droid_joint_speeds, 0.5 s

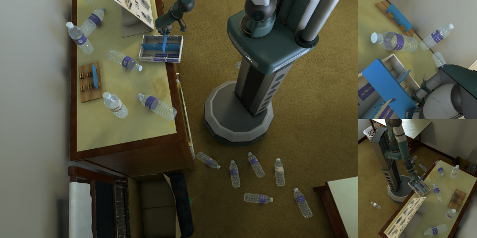R joints 46 22 142 -25 -14, 360 -299 1067, -5 -16 -99, 82 -56 6, 0, tips 16 39 124, 21 54 125, 4 53 125. Torso joints 815. Base. Camera 615 507 2001, -8 -36 -93, -86 49 -12

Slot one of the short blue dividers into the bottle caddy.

[0.00, 0.03, -0.01, -0.02, -0.02, 1.00, 0.000, 0.000, 0.000, 0.000, 0.000, 0.000, 0.000, 0.000, 0.000, 0.000, 0.000, 0.000, 0.000]
